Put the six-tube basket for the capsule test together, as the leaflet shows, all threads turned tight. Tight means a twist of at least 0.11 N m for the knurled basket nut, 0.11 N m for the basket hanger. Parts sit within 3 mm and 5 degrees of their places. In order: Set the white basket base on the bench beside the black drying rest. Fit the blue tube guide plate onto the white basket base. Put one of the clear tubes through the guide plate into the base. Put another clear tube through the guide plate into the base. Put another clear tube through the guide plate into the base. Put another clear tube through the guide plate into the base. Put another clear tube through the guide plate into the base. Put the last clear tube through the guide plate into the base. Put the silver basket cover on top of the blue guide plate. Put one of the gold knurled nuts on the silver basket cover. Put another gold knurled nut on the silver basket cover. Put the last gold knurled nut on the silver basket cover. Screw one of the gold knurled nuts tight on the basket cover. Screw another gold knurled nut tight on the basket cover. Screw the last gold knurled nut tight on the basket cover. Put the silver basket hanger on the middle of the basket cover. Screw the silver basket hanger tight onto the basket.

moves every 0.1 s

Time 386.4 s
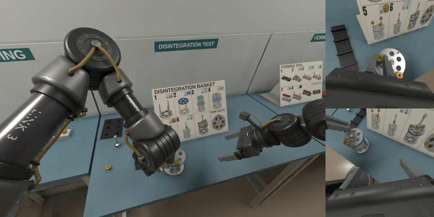C537 R560611335448579533554500584110e646550276 L502620339522573565595500469018e462522323

hold
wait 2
L500501499499500500500
hold
L500502499
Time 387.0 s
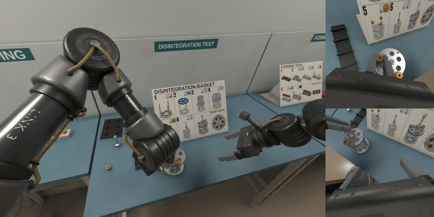C537 R560611335448579533554500584110e646550276 L502620339522573565595500469018e461522323

L500503499
hold
hold
hold
L500503500
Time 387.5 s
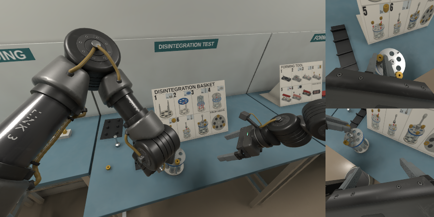C537 R560611335448579533554500584110e646550276 L502620340522573565595500469018e461522324

hold
L501502499
hold
L500503499
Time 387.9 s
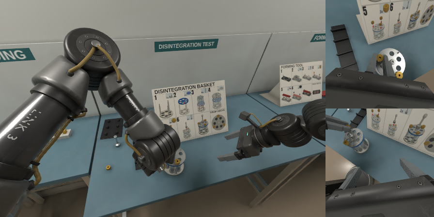C537 R560611335448579533554500584110e646550276 L503620340521573565595500469018e462522323

L499503498
hold
L499503499
L499503500
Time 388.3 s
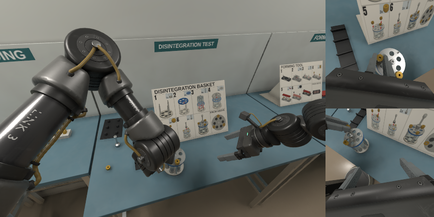C537 R560611335448579533554500584110e645550276 L502620339522572565595500469018e461522323

L498503500
L498502501
L499503502
L500503502
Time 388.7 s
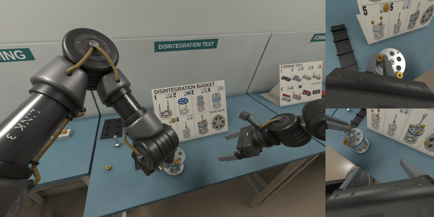C537 R560611335448579533554500584110e645550276 L502620340522573565595499469018e460523324

L501503502
hold
L502503502
L503503501
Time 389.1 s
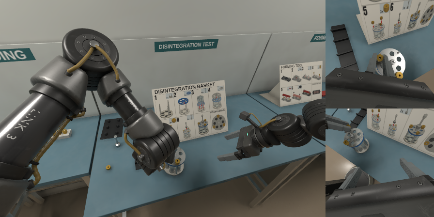C537 R560611335448579533554500584110e646550276 L502620340522573565595500469018e461523324

L503503500
L502503499
L502503497
hold
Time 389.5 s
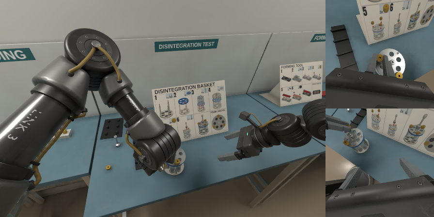C537 R560611335448579533554500584110e646550276 L503620340521573565595500469018e462523324

L501503496
L499502496
L498503496
L497503498
